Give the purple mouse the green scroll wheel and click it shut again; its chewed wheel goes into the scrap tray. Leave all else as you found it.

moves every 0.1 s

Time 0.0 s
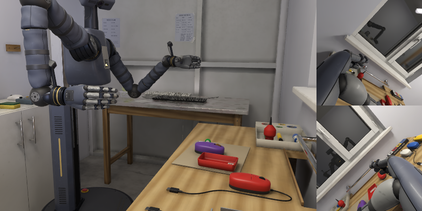C510 R458528471590508542543487411096t515488623i521606624m504606625r487607622l472604602e400454481 L536504619497508400400509504096t515512623i521394624m504394625r487393622l472396602e459555697

hold
B501500497
B505500488
B509500475
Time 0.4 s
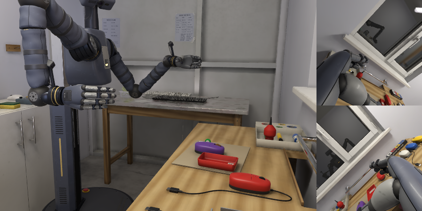C510 R456528470591508540541487410096t515488623i521606624m504606625r487607622l472604602e399454481 L537504616495508400401509506096t515512623i521394624m504394625r487393622l472396602e461555696

R500501499 B514500462
L501500498 B518499451
B521499442
L500500498 B524499436
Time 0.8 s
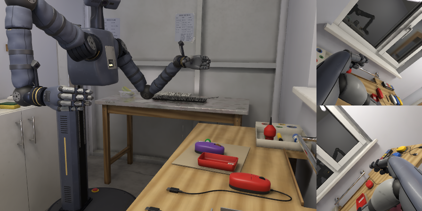C510 R441528461596508525526487404096t515488623i521606624m504606625r487607622l472604602e388454482 L545504593479508403403509522096t515512623i521394624m504394625r487393622l472396602e480555685

R499500500 B526498431
B527498426
B528498425
B528498426
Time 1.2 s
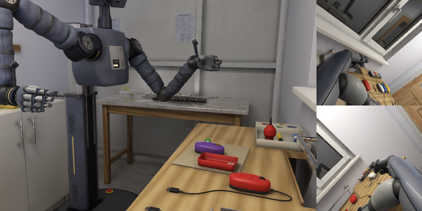C510 R418528454600508503504487401096t515488623i521606624m504606625r487607622l472604602e371454486 L549504558457508410410509543096t515512623i521394624m504394625r487393622l472396602e507555664

B527498428
B525498433
B523498440
B520499449
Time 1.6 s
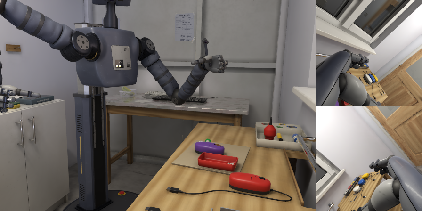C510 R397528452598508483484487402096t515488623i521606624m504606625r487607622l472604602e357454494 L546504527440508420421509561096t515512623i521394624m504394625r487393622l472396602e527555638

R500499500 L500500501 B516499459
B511499469
R500499501 B507499480
R500500501 L500499502
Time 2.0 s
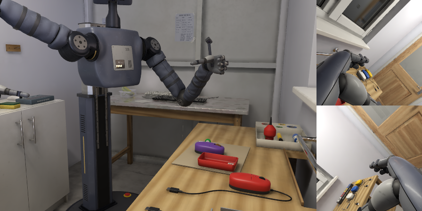C510 R389528453596508475476487404096t515488623i521606624m504606625r487607622l472604602e351454498 L543504515434508426426509567096t515512623i521394624m504394625r487393622l472396602e535555625

R501500500 L501499502
L501500502
R501499501 L500500501
hold
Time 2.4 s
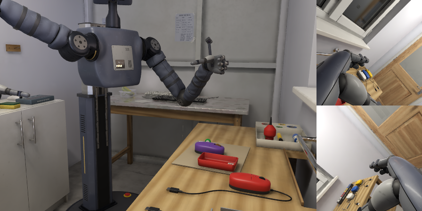C510 R389528453596508475476487404096t515488623i521606624m504606625r487607622l472604602e351454498 L544504516434508425426509567096t515512623i521394624m504394625r487393622l472396602e535555626

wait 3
B500500500
Ri501500500r500492501l500499501
Ri502500500m501500500r500462496l502480507
Rm502500500r502437471l505448498
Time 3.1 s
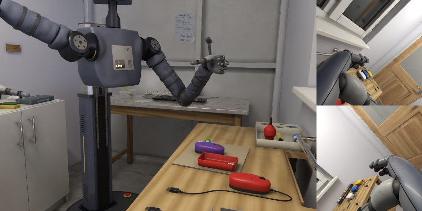C510 R389528453596508475476487404096t515488623i522605624m504606625r487594623l472600605e351454498 L544504516434508425426509567096t515512623i521394624m504394625r487393622l472396602e535555626

Ri502500500m502500500r502445450l507437472
Rr502472451l505457452
Rr501495472l503484462
Rl500501482
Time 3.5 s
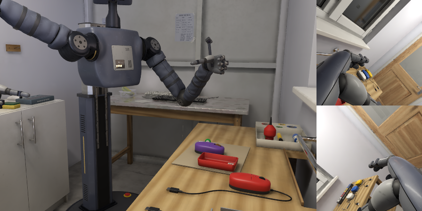C510 R389528453596508475476487404096t515488623i524605624m506606625r489540570l479538566e351454498 L544504516434508425426509567096t515512623i521394624m504394625r487393622l472396602e535555626

Rr500501497l500501495
Rr500500498l500501497 Le506495506
Le517486517
Le524479523
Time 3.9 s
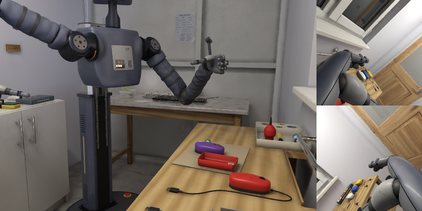C510 R389528453596508475476487404096t515488623i524605624m506606625r490540567l478539561e351454498 L544504516434508426426509567096t515512623i521394624m504394625r487393622l472396602e538552629

Le524475523
Le523473521
Le521472519
Le520472517
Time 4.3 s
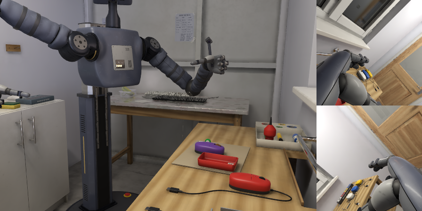C510 R389528453596508475476487404096t515488623i524605624m506606625r490540566l478539560e351454498 L544504516434508425426509567096t515512623i521394624m504394625r487393622l472396602e548541639

Le518472514
R501500500t500503501i500494501m500497500 L501501500500500501500t500497501i500503501m500503500r500503500l500502501e515474512
R508500501497498501500t500511501i500492501m500488500 L503505500498499507500t500489501i500511501m500512500r500512500l500509504e505489508
R517501502492496503500t500512501i500493501 L505511498495498515500t500488501i500511501m500512500r500512500
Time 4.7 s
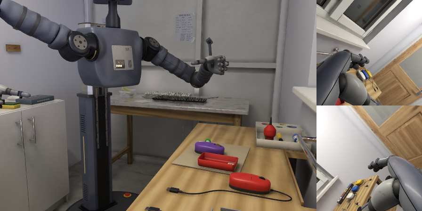C510 R391528453597508476477485404095t515491624i524600625m506602625r490540566l478539560e351454498 L544504516434504425425506566095t515508624i521399625m504398625r488397622l472399604e554532644

R527501504488494505500t500506500i500495500m500495500 L507519496491497524500t500487500i500512500m500512500r500512500
R536501505484493507500t500504500i500495500m500496500 L508524495489497531500t500489500i500511500m500512500r500512500l501506503
R543501506481491508500t500501500i500501500m500499500 L509526495488496534500t500488500i500511500m500512500r500512500l501513503e474533494
R547502507479490509500t500510501i500498501m500495500r500500499l501500498 L510527494489494534500t500486500i500511500m500512500r500512500l501520503e455551485
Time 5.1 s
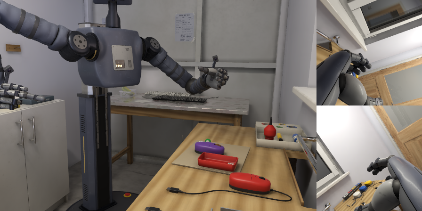C510 R406528455598513484490461409079t515500624i524594626m506594625r490540566l478539560e350459495 L548512514445465425424483563064t515493624i521414626m504414625r488414622l473409608e545544642

R548503507478490509500t500503500i500499500m500499500l501500499 L509528494490493536500t500488500i500511500m500512500r500512500l500515501e446552482
R549502507478490509500t500511501i499492501m500495500r500500498l500500498 L507527494490493537500t500490500i500512500m500512500r500512500l500511500e453538483
R550502509478491509500t500496499i500499499m500501500r500500501l500500501 L506525494490492537500t500491500i500512500m500511500r500511500l500503500e474519488
R550502510478491509500r500500501 L506525494492491537500t500492500i500506500m500505500r500505500l500504500e488509490
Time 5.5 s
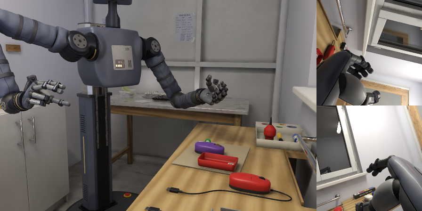C510 R428530459597523493510432427068t515507625i523590626m506591625r490540565l479539559e350468491 L553523511483432429436453560036t515479625i521428626m504428625r488428622l473426609e526560635

R551502510478491509500t500493499l500500501 L506523494493491537500t500497500i500504500m500504500r500504500l500504500
R550503511477491509500t500497500 L504521493494491537500m500501500
R549504512477491509500 L503519493495491537500t500495499i500505499m500503499
R549504512478492509500 L503518493496490538500t500499500i500501500m500501500
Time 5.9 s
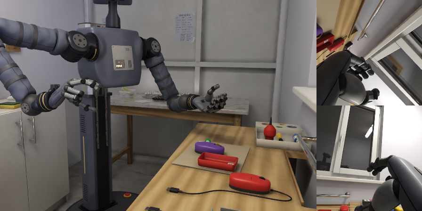C510 R451532464594534496529414457077t515501624i524593625m506593625r490540566l478539560e351477486 L557532509534430437461429559028t515475624i521433626m504432625r488432622l473430609e521564629

R550504513478492509500 L503516493496490538500t500499500
R550504514477492509500 L503514493496491537500e490503473
R549505515477492509500 L503513493497491537500e505495474
R548506516477492509500 L503512494498490538500e520487474
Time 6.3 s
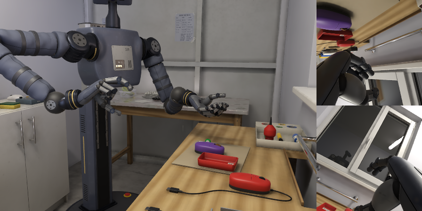C510 R473534471590544494544410493077t515501624i524593625m506593625r490540566l478539560e356489481 L560540506575459449497420560026t515474624i521433626m504433625r488432622l473430609e518565618

R549508517477492509500 L503512494498490538500e523484474
R549509517477492510500 L503511494498490538500e524481475
R547511518476491510500 L503510494499490538500e528476477
R546513518476491510500 L503509495500490538500e526476480
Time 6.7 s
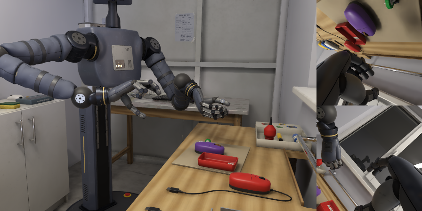C510 R494538478584553487554421531077t515501624i524593625m506593625r490540566l478539560e367504474 L562547504593508463532431565026t515474624i521433626m504433625r488432622l473430609e529556607

R546516518477491510500 L503509496500490538500e521478482
R545518519478490510500 L503509495499490538500e519479485
R544522518479490510500 L503509495499490538500e519479488
R542525517479490510500 L503509496500490538500e515481490
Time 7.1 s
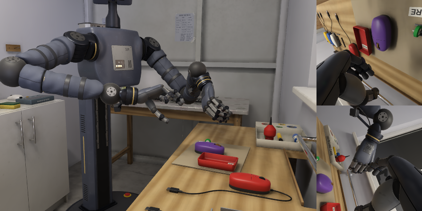C510 R514546486578559480556446562077t515501624i524593625m506593625r490540566l478539560e387512467 L562554503578558477554457573026t515474624i521433626m504433625r488432622l473430609e538547600

R538527517480489510500 L503508496500490538500e511484491
R535527516482490509500 L502508496500490538500e508487492
R531526514484491508500 L501509496500490538500e507488493
R527525512485491508500 L501509496500490537500e508488496
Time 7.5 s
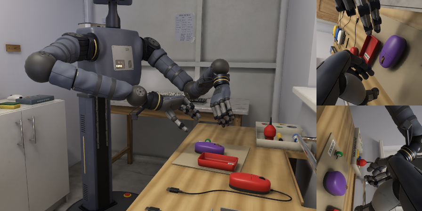C510 R530559493574562474551474582077t515501624i524593625m506593625r490540566l478539560e412507462 L562559501535593486557491582026t515474624i521433626m504433625r488432622l473430609e542540596

R525523511486492507500 L501509497500490536500e505491495
R523522511487492507500 L502509498499491534500e499496492
R518518509490493505500 L500508498499493527500
R513512506493495504500 L500506498500495519500
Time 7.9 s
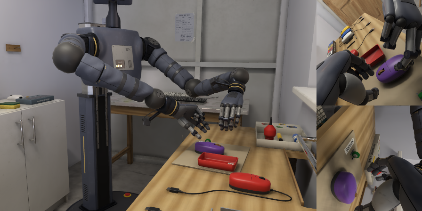C510 R540568497571564470541496591077t515501624i524593625m506593625r490540566l478539560e431500464 L561563500488598487543517589026t515474624i521433626m504433625r488432622l473430609e543537593

R507507504496498502500 L499503499500497510500
L499500500500499503500
hold
L500500500
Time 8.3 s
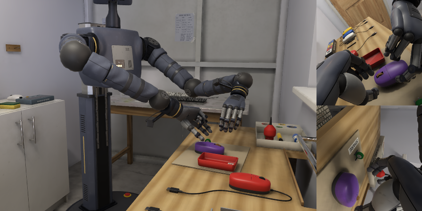C510 R542570498571564469540500592077t515501624i524593625m506593625r490540566l478539560e435499465 L560563500479597487539521590026t515474624i521433626m504433625r488432622l473430609e542537592

R500500500
R501505496500501501500 L497502495
R502510490500503501500t500502500i500497500m500498500 L492505488500502500500
R505515489t500508501i500495501m500496500r500500499l501500499 L490510486
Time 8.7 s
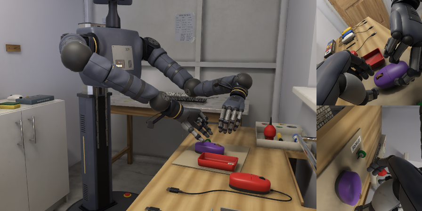C510 R542572496569564468541501591077t515501624i524593625m506593625r490540566l478539560e435500465 L559565497479597487540521589026t515474624i521433626m504433625r488432622l473430609e541537590

R507518491t500502500i500497500m500498500r501500500l501500500 L490514487500502500500
R508517495t500509500i500495500m500496499r500500499l501500499 L493516493
R508514497t500498500i500501500m501500500r500500501l500500501 L497515499
R505509499t500498500l500500501 L498510501
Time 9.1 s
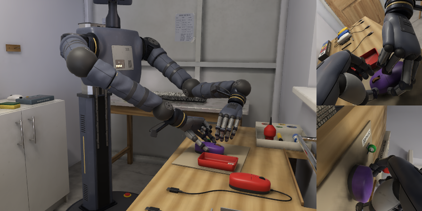C510 R546580493569564468542500591065t515508625i524587625m506589625r490540566l479539559e439504467 L556571494478597487541521589026t515474624i521433626m504433625r488432622l473430609e539537587

Rl500500501
R500500499
Rt500500499i500499500m499497500l500500499
Rt500509500i500490500m499489500
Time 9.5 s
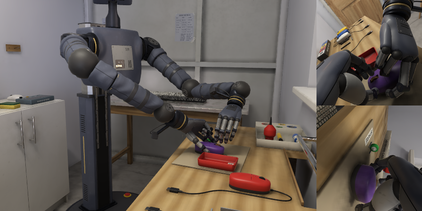C510 R546580493569564468542500591071t515504625i524590626m507590625r490540567l479539560e440505468 L555572494479597487541521589026t515474624i521433626m504433625r488432622l473430609e539537587

Rt500511500i500489500m500488500
Rt500512500i500490500m500488500
Rt500510500i500489500m500501500
Rt501517498i499492499m500492498r500500499
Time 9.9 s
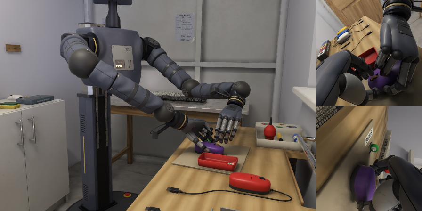C510 R546580493569564468542500591054t515511625i524580626m506580626r490540567l479539559e440505468 L555572494478597487541521589026t515474624i521433626m504433625r488432622l473430609e539537587

Rt503540489i498481496m499481494r500500497l500500497
Rt507558474i497470491m499470488l501500497
Rt507557474m499470488r500500497
Rt507559472i497466490m499467487r500500497l501501498
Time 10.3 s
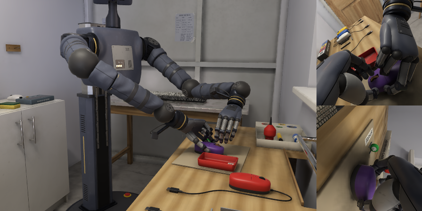C510 R546581493569564468542500591050t515515625i524580625m506580625r490540563l479539557e440505468 L555572494478597487541521589026t515474624i521433626m504433625r488432622l473430609e539537587

Rr500500497l501501498
Rr500500497l500500498
Rr500500497l500500498
hold
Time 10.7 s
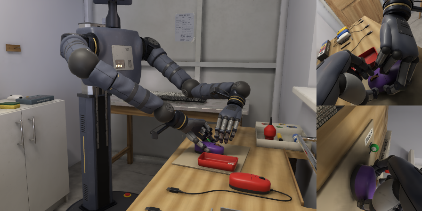C510 R546580493569564468542500591050t515514625i522580625m505579625r490540560l479540554e440504468 L555572494479597487541521589026t515474624i521433626m504433625r488432622l473430609e539537587

Rr500501497l500501498
L500502500500499500500
L499505500
Rt506559471r499501499l500501499 L499507500
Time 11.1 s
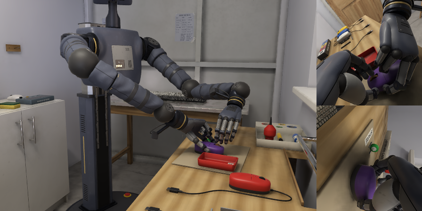C510 R546580493569564468542500591050t515514625i522580625m505579625r490541557l479541552e440504468 L555573494479597487541521589026t515474624i521433626m504433625r488432622l473430609e538538587

L499507500
L500508501
Rr500501499l500501499 L499510501
R500498500 L499514501
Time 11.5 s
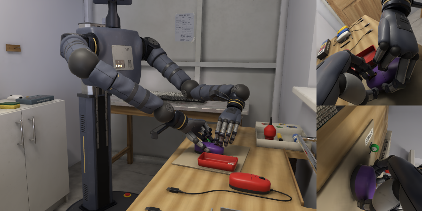C510 R546581493569564467542501591050t515514625i523580625m505579625r490542557l478542552e440505468 L555575494479597486540522589026t515474624i521433625m504433625r488432622l473430609e538538587

R500496500 L499517501i500499500
R501494500 L500520502m500499500
R501493500 L500522503i499498501
R501492500501500499500 L500522503
